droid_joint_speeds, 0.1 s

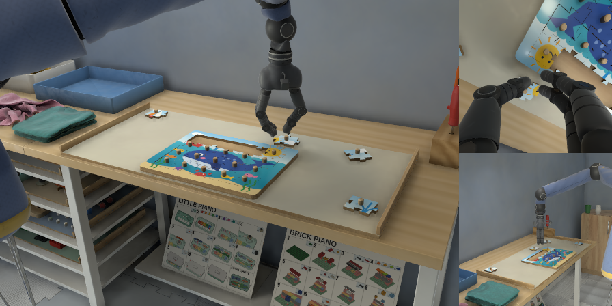R joints 108 30 -122 91 -67 15 20, 843 -203 77, -1 0 -100, -65 76 1, 15, tips 0 -20 176, 15 18 178, -15 17 177. Torso joints 604. Camera -134 -890 570, 67 60 -43, 65 -76 -4

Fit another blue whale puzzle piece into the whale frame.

[-0.19, -0.23, 0.09, -0.56, -0.10, 0.09, 0.45, 0.88, 0.000, 0.000, 0.000, 0.000, 0.000, 0.000, 0.000, 0.012, 0.008, 0.001]
